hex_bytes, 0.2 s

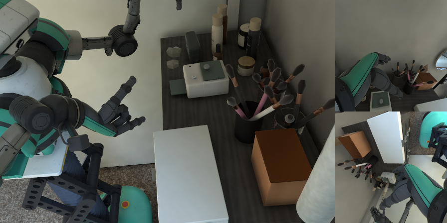R -116 449 456, 72 2 69, 0 100 -3, 72, tips 15 -12 123, 15 106 124, 6 44 74, -10 40 66, -21 39 59. L 45 403 823, 31 60 -74, -95 22 -22, 96, tips 15 12 123, 21 -106 124, 4 -106 125, -13 -107 122, -28 -104 102. Camera 756, -8 73 68, 99 10 0

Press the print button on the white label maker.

6F9747995A2984BDD140E800800800800800800800800800800800800800800800800800800800800800000800800800800800800800800800800800800800800800
